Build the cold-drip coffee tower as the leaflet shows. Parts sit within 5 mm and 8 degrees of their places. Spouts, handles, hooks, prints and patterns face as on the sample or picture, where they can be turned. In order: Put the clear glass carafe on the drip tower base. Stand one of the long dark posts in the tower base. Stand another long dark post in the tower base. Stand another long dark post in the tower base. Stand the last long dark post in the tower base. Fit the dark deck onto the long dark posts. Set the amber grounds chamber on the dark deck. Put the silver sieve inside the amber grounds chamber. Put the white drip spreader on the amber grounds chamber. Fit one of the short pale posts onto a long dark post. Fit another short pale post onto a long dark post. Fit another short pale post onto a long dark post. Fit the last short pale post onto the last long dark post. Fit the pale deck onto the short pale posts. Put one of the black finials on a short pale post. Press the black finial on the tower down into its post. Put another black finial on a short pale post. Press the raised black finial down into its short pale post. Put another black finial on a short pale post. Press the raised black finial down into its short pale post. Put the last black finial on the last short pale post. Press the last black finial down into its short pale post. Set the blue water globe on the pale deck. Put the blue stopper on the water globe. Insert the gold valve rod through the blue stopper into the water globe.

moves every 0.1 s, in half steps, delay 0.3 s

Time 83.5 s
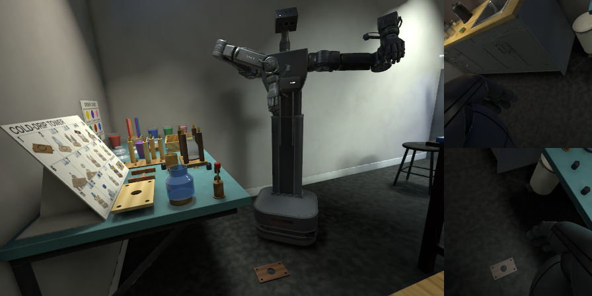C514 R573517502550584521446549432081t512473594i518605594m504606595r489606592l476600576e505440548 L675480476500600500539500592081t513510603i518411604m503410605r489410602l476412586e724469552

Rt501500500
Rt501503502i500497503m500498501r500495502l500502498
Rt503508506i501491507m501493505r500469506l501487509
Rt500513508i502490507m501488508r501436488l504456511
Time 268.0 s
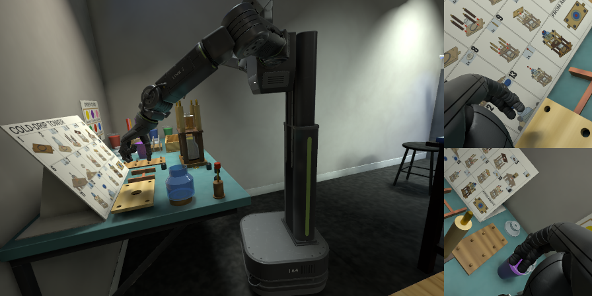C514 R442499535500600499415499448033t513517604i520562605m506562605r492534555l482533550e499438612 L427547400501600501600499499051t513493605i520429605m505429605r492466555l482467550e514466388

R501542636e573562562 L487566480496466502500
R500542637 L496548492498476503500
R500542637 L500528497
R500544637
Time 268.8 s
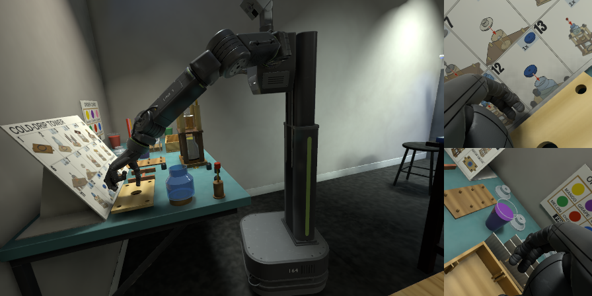C514 R441512576500600499415499448033t513517604i520562605m506562605r492534555l482533550e520453630 L421562392500600500596500529051t513493605i520429605m505429605r492466555l482467550e506475395

R501548566
R502538534
R502524514
hold
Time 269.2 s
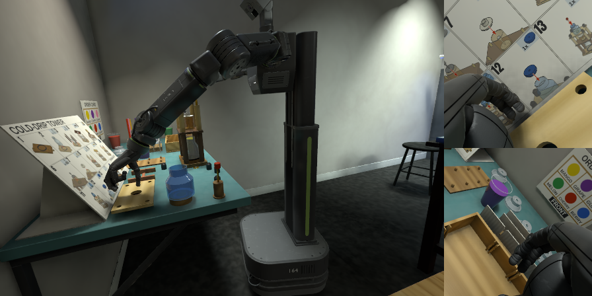C514 R441520594500600499415499448033t513517604i520562605m506562605r492534555l482533550e528459633 L421562392500600500596500529051t513493605i520429605m505429605r492466555l482467550e505475396

hold
hold
hold
hold
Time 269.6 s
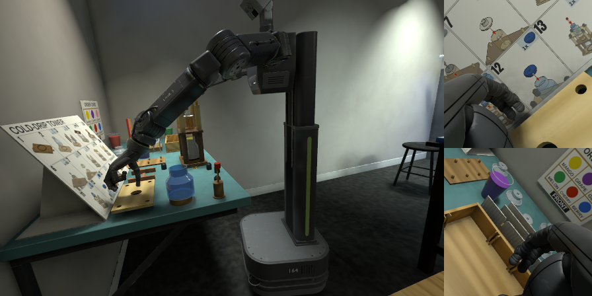C514 R441524597500600500415500448033t513517604i520562605m506562605r492534555l482533550e528460633 L421562392500600500596500529051t513493605i520429605m505429605r492466555l482467550e505475396

hold
R502498497 L502498501
hold
hold
R501500498
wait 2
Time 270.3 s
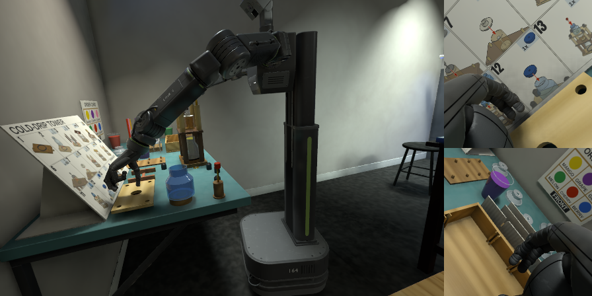C514 R441524597500600500415500448033t513517604i520562605m506562605r492534555l482533550e528460633 L421562392500600500596500529051t513493605i520429605m505429605r492466555l482467550e505475396

hold
L496508499t500499500i500501500m500501500
L490516497499500502500t500497500m500502500
L490526497t500493500i500504500m500504500r500500498l500500499
L492532497t500501500i500500499m500501500r499500500l500500501
L497530498500498503500t500501500i500499500
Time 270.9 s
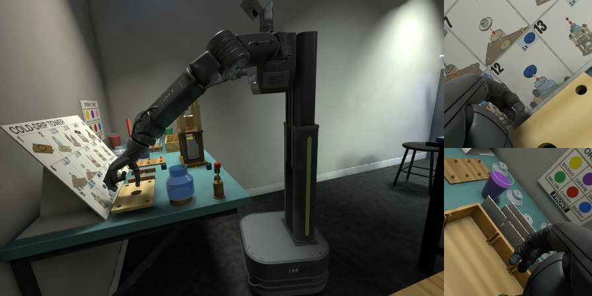C514 R441524597500600500415500448033t513517604i520562605m506562605r492534555l482533550e528460633 L421563392500600500596500529050t513493605i520430605m505429605r492466555l482467550e505476396

L500526497i500499500r500500501l500500501
L501516498
hold
hold
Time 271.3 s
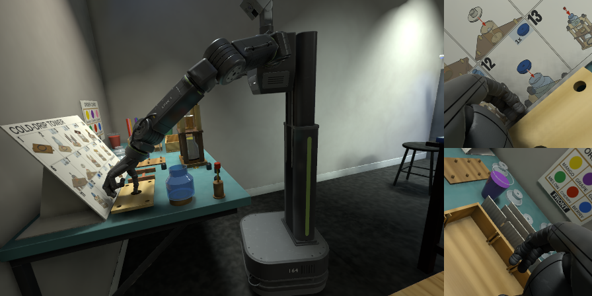C514 R441524597500600500415500448033t513517604i520562605m506562605r492534555l482533550e528460633 L419568391499600500596501529048t513491605i520430605m505431605r491466555l482467550e503479399

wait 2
Lt500496500i500505500m500505500
hold
Li500505500m500505500
Lt500496500i500505500m500505500
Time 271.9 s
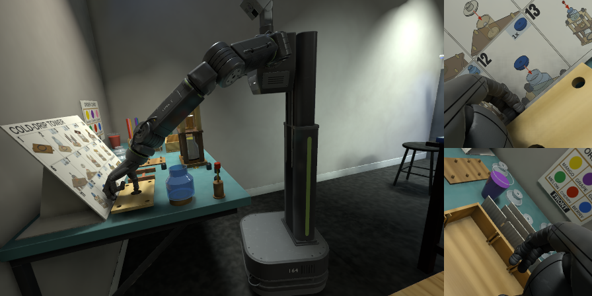C514 R441524597500600500415500448033t513517604i520562605m506562605r492534555l482533550e528460633 L419569391498600500595502530048t513491605i520431605m505431605r492466555l482467550e502481400

Lt500496500i500505500m500505500
Lt500496500i500505500m500505500
Lt500500499i500503500m501500500
Lt500491498i500503499m500503499l500500499
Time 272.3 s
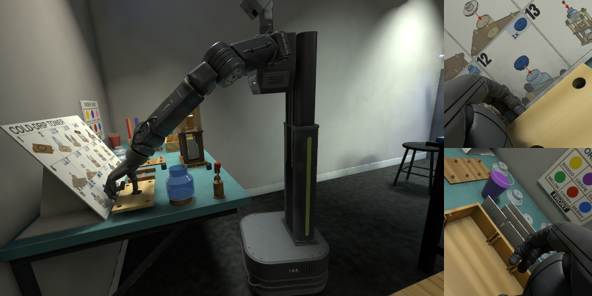C514 R441524597500600500415500448033t513517604i520562605m506562605r492534555l482533550e528460633 L419569391498600500595502530038t513487605i520437605m505436605r492466555l482467550e502481400

Lt501482496i499507498m500507498r500500498l501500498
Lt502476494i499510497m499510496
L503490502r500500497l501500498
L503472502t502477494i499512497m499511496l501500498
L502446507m500511497r500500498e509464482
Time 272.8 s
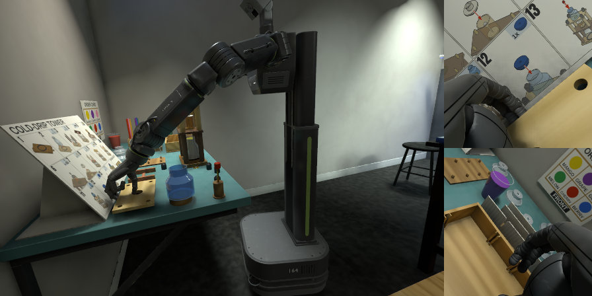C514 R441524597500600500415500448033t513517604i520562605m506562605r492534555l482533550e528460633 L419569391498600500595502530032t513484604i520440605m505439605r492466554l482467549e502481400

L501416516r500500498l500500498e515444474
R503498500 L498394533
L495386554i499511498r500500498l500500498
L492388577
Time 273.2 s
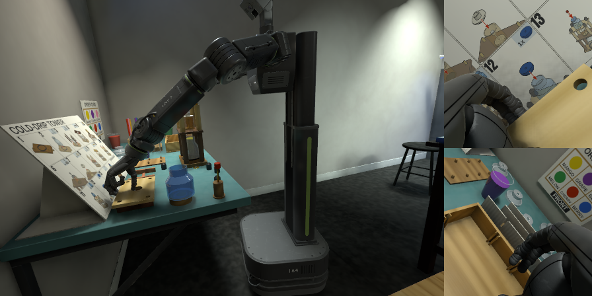C514 R441524597500600500415500448033t513517604i520562605m506562605r492534555l482533550e528460633 L419565392498600499595502530031t513484604i520440605m505440605r492466552l483467547e503479398

L489398594500502497500r500500498l500500498
L486406609e482456511
L484414615e472460521
L484416618r499499499l500499499e467462528
